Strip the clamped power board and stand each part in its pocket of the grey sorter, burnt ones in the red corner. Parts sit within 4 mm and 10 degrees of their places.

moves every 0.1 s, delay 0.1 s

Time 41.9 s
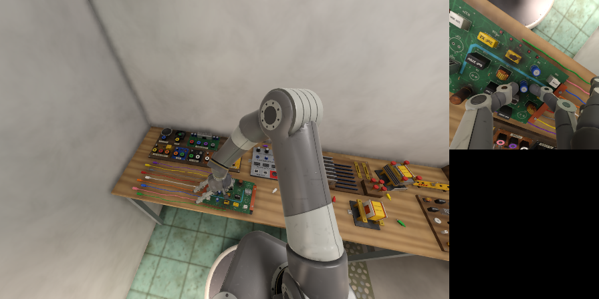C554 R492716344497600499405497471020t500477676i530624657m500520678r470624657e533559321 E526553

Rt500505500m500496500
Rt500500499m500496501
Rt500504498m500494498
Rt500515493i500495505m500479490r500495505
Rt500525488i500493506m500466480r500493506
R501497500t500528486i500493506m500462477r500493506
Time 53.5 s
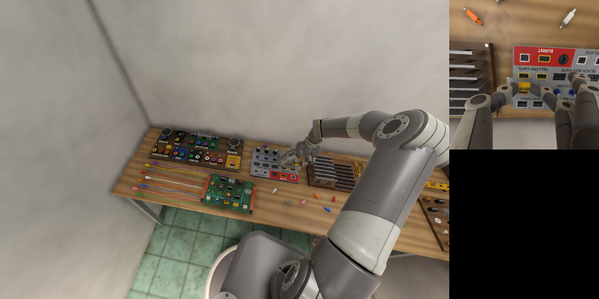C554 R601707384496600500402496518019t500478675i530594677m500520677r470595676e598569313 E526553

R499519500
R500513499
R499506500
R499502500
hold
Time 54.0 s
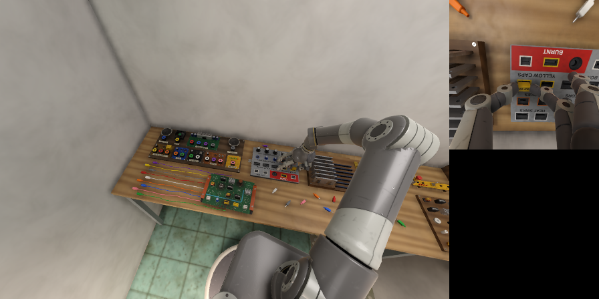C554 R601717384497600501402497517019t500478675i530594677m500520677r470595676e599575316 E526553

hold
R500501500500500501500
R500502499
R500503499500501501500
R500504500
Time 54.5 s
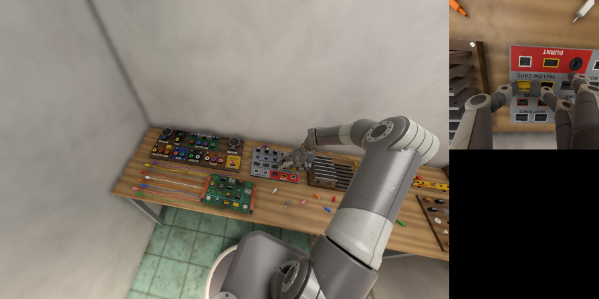C554 R601718383496600501402496517019t500478675i530594677m500520677r470595676e600576316 E526553

R500503500500500500500
hold
hold
R500500500t500520492m500470486
Rt500507498m500489497
Rt500499500m500501500
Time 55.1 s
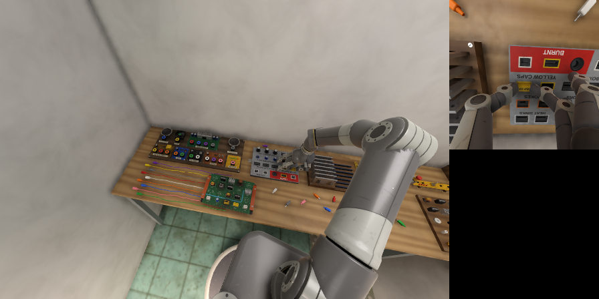C554 R601719383496600501402496518019t500478675i530594677m500520677r470595676e600577316 E526553

Rt500498500m500502500
Rt500496500m500502500
hold
R500499500t500496500m500502499
R500493500t500495500i500515492m500504500r500515492
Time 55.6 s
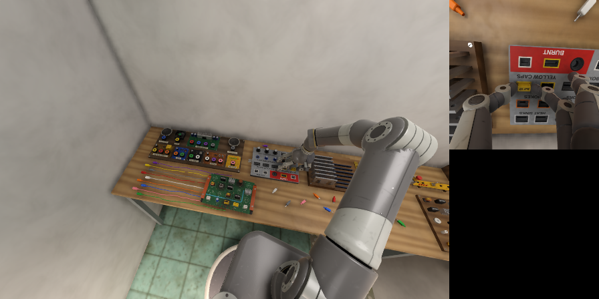C554 R601719383496600501402496518026t500474675i530594677m500524678r470595676e600577316 E526553

R500484500i500517491m500504500r500517491
R500472500t500497501i500517490r500521487
R498463499i500516489m500502501r500516489
R489457496i500514490r500513490
R477458492i500511491r500508493
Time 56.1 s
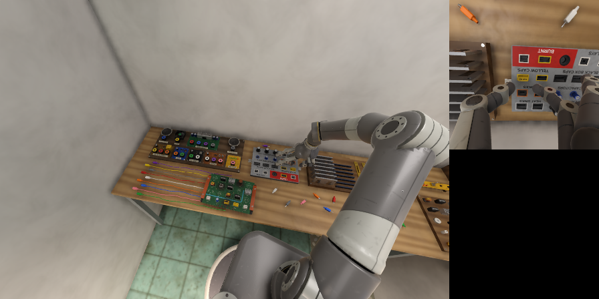C554 R600705383496600501402496517035t500470676i530616664m500528678r470618663e599569312 E526553

R460472487500501501500r500504496
R445488483i500503497r500503497
R439498481499501502500i500505496r500503497
R439500480r500503497e479486500
R440500480500501502500r500503497
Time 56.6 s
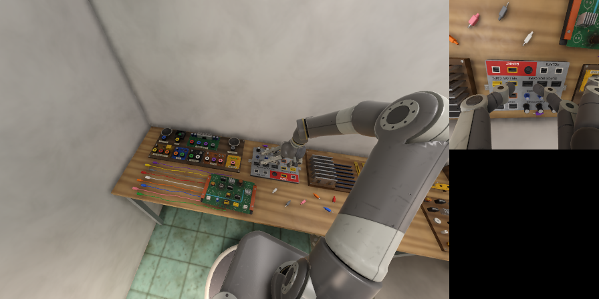C554 R575695374494600501402494519035t500469676i530623659m500528678r470620661e588554307 E526553

R440499480i500501499r500503497
R439500480500500502500r500503497
R439500480500501502500
R440500480500501502500r500503497
R440500480500501502500r500503497
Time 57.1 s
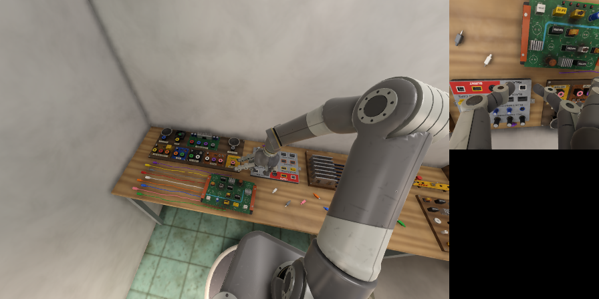C554 R541695363492600502403491521035t500469676i530625657m500528678r470617663e573547308 E526553

R439501480500501502500
R441506481r500505496
R449519483500500502500r500506495
R460532486
R477537492r500505496
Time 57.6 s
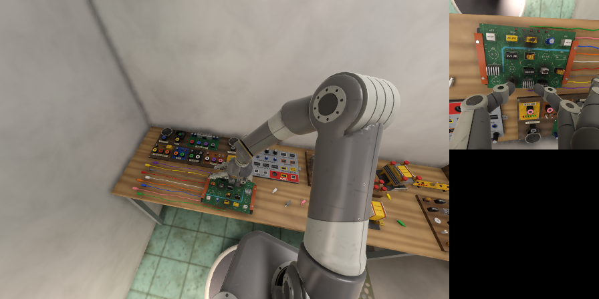C554 R511701352489599502403489522035t500469676i530625657m500528678r470619662e553546311 E526554

R492534498501500501500r500505496
R500525500
R502516500r500503497
R501510500
R500506500r500503497
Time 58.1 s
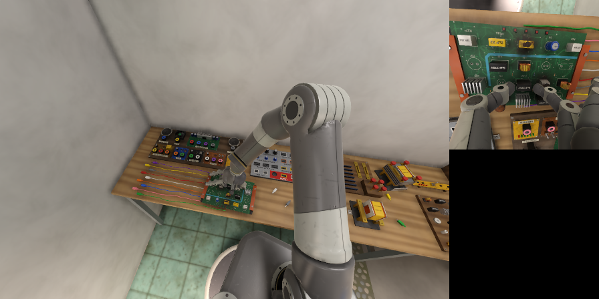C554 R507715351488599503403488522035t500469676i530625657m500528678r470622659e544556320 E526553

Rr500504496
hold
hold
Rt500505500m500494500r500503497
R500501500
Rt500505500m500494500
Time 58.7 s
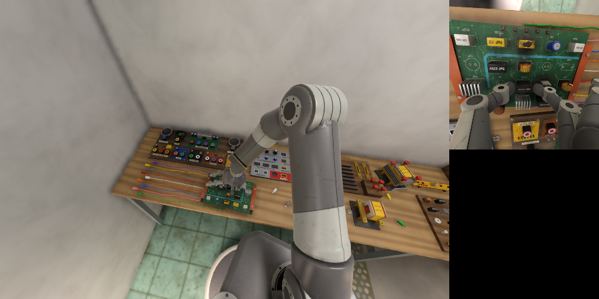C554 R507716351488599503403488522032t500471676i530625657m500526678r470621660e543557321 E526553

R501500499t500505500m500499500
Rt500510497i500497503m500484494r500502498
Rt500520492i500493506m500468486r500499501
Rt500527487i500493506m500456476r500495504
Rt500526488i500492506m500457478r500493505
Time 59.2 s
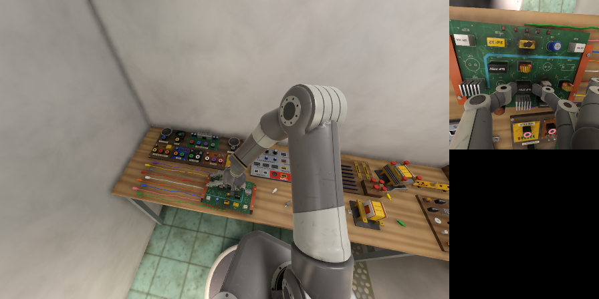C554 R507716351488599503403488522025t500475676i530621660m500524678r470619662e543557321 E526553

Rt500527488i500492506m500457477r500492506
Ri500492506r500492506
Ri500492505r500492505
Ri500492505r500495503
Ri500492505r500498501
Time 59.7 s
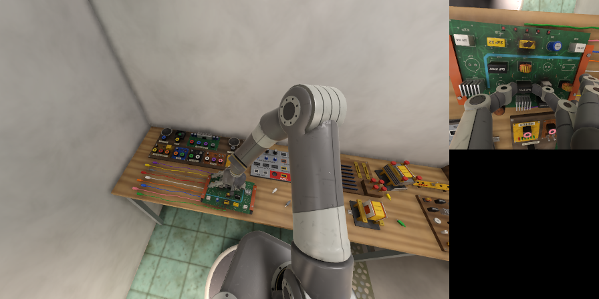C554 R507716351488599503403488522024t500476675i530609669m500523678r470607671e543557321 E526553

Ri500492505r500496502
R500497500i500492504r500495503
R500492500
R500484500t500526488r500496502
R500478499i500496502
